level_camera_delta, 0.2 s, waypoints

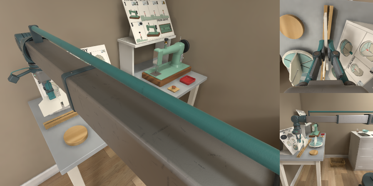R -385 382 528, 0 100 0, -76 0 65, 5. Base. Camera 541, 1 56 83, 100 -2 0

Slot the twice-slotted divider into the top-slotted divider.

R510450500500474500495 B499500500
